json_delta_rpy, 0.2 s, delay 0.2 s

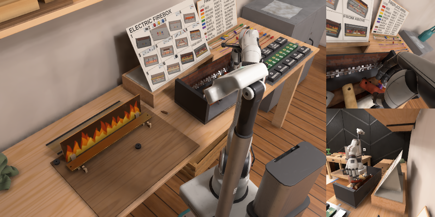R 558 -457 163, -2 3 -100, 75 -66 -4, 37, tips 21 37 176, 34 96 178, 9 95 178, -14 57 93, -31 56 84. Base. Camera -438 666 1199, 61 -40 -68, -54 -84 0

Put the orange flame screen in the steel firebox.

{"arm": {"position": {"x": 1.6, "y": 9.2, "z": 21.7}, "rotation": {"roll": 0.1, "pitch": 0.1, "yaw": 0.5}, "grip": 0.21, "thumb": {"thumb_x": -0.2, "thumb_y": 4.1, "thumb_z": 0.0}, "index": {"index_x": -0.2, "index_y": -4.2, "index_z": 0.0}, "middle": {"middle_x": 0.0, "middle_y": -5.2, "middle_z": 0.0}}}
